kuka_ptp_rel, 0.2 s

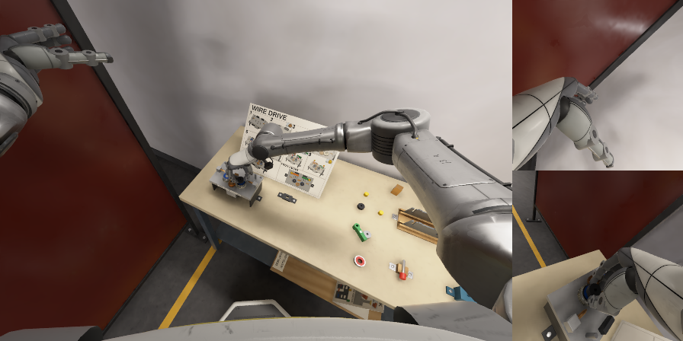R joints 69 31 -90 87 90 -33 -24, 612 34 124, 0 -1 -100, 5 100 -1, 17, tips 16 32 134, 27 66 135, 7 65 135, -11 44 65. L joints 24 73 12 144 -147 76 -41, 553 291 634, 83 -56 -10, -56 -82 -7, 104, tips 9 10 133, 25 -112 135, 6 -113 135, -11 -113 131. Torso joints 889. Base. Camera 133 -2 781, 62 -3 -79, -5 -100 0

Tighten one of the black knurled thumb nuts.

R: PTP_REL {A1 0.17, A2 0.37, A3 -1.03, A4 1.08, A5 -3.56, A6 1.18, A7 4.72}
R: GRIP(2.7)
R: SET_ring({ring_x 0.0, ring_y 0.3, ring_z -1.8})
